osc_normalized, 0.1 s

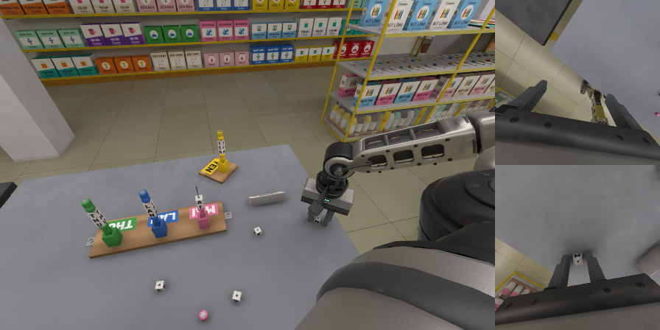R 250 -419 13, 0 0 -100, 89 45 0, 30. L 385 371 202, 0 0 -100, 0 -100 0, 110. Base. Camera 106 -53 500, 59 -48 -65, -63 -78 0

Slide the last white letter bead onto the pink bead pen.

[0.000, 0.000, 0.000, 0.000, 0.000, 0.000, 1.00, 0.000, 0.000, 0.000, 0.000, 0.000, 0.000, -1.00, 0.000, 0.000, 0.000]
